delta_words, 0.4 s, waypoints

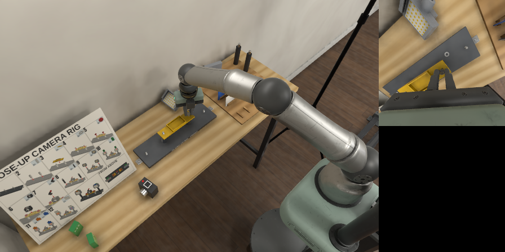R 4 966 757, 0 100 1, 98 0 22, 14. Base. Camera 1060, 1 82 58, 100 -1 0

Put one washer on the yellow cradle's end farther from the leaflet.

R down 8 close 7 B500500500
